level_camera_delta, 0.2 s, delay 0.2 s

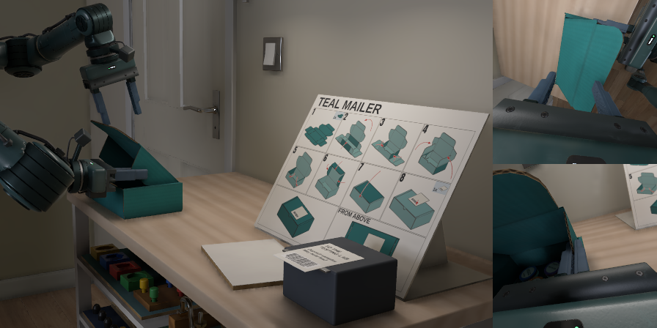R -221 262 1272, 85 6 52, 51 3 -86, 2. L -274 144 1349, 22 96 14, -81 27 -52, 65. Base. Camera 1204, 0 18 98, 100 -1 0

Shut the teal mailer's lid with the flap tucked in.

R500502500499500501498 L491528495500500500501 B500500500
